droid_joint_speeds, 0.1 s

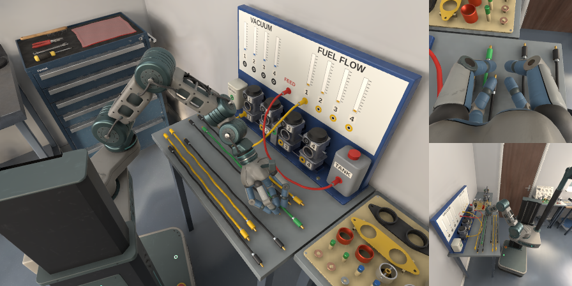R joints 43 68 36 104 31 4 168, -160 -542 55, -65 -30 -70, 15 85 -51, 29, tips 0 -24 158, 24 0 158, 0 24 157, -24 0 158. Torso joints 549. Base. Camera -591 -283 800, 70 -14 -70, -26 -96 -7

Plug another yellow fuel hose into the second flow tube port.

[0.04, -0.22, 0.17, -0.27, 0.11, 0.15, 0.06, 0.82, 0.000, 0.000, 0.000, 0.000, 0.000, 0.000, 0.000, 0.000, 0.000, 0.000, 0.000, 0.000, 0.000, 0.000, 0.000, 0.00]
